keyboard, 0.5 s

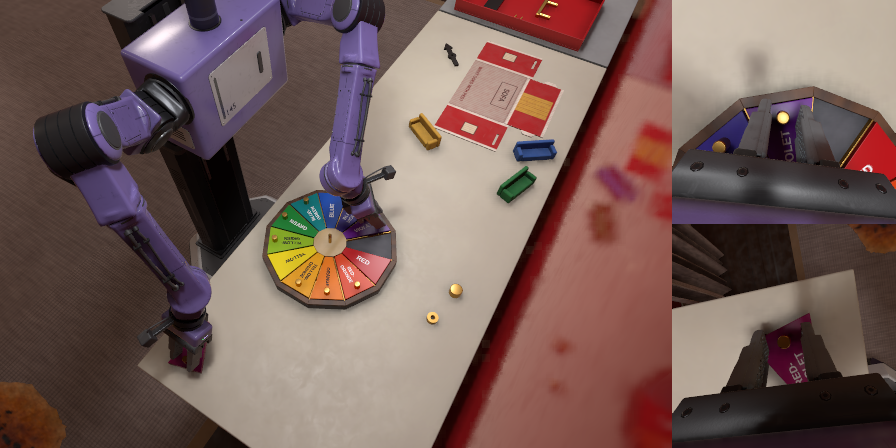R -320 998 305, -22 91 -34, -84 0 55, 38. L 108 978 654, 45 89 7, 15 0 -99, 29. Base. Camera 1029, 0 84 54, 100 0 0

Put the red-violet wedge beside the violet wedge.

R> w1 x38 L> w1
